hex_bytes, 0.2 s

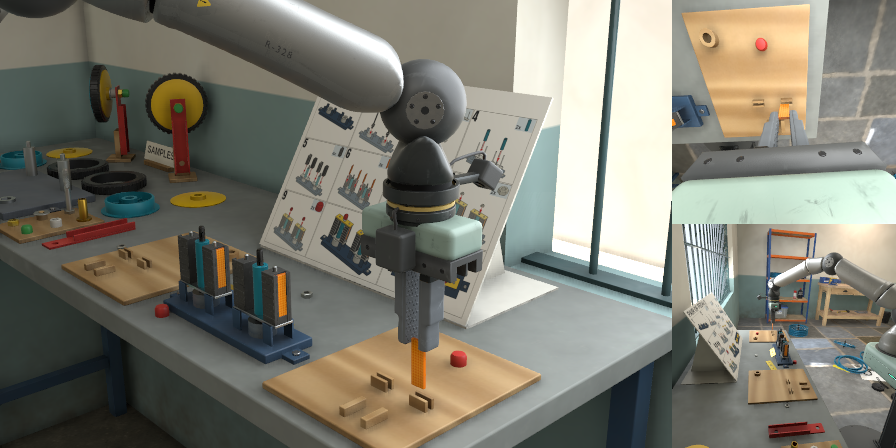R 75 350 749, 0 100 0, 69 0 -72, 15. Camera 1196, 0 30 95, 100 1 0

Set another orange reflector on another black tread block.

80569D6CE7FF80461BFFE
